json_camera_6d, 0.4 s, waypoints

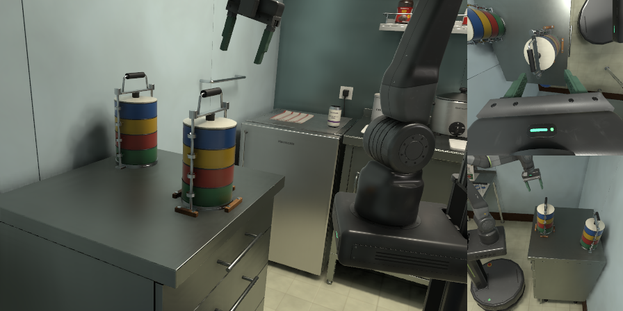R 18 -231 848, -30 87 38, 85 43 -31, 77. Base. Camera 404, 6 -95 -29
{"arm": {"position": [0.018, -0.231, 0.848], "rotation": [0.439, -0.232, 0.868, 0.848, 0.426, -0.315], "gripper": 0.077}, "base": [0.000, 0.000, 0.000]}

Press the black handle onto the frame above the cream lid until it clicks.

{"done": true}
